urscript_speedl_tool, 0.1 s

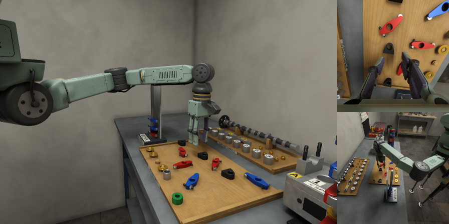R 119 239 645, -2 100 1, -85 -1 -52, 43. Base. Camera 327, 0 21 98, 100 0 0

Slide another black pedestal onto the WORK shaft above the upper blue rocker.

speedl(in_tool([0.068, -0.026, 0.088, -0.03, 0.02, -0.33]), a=5)
rq_move(163)
set_base([0.000, 0.000, 0.00])
